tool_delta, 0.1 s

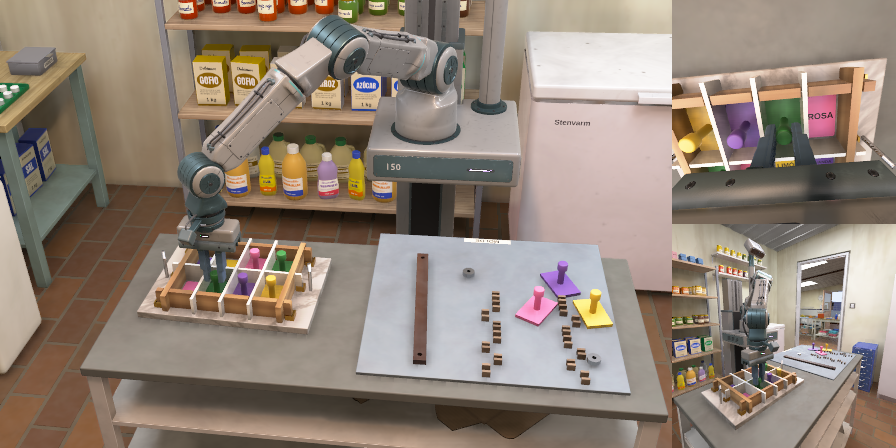R -267 941 1304, 0 100 0, -98 0 19, 18. Base. Camera 1009, -2 54 84, 100 3 0

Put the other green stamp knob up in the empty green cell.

R500499502500500500512 B500500500
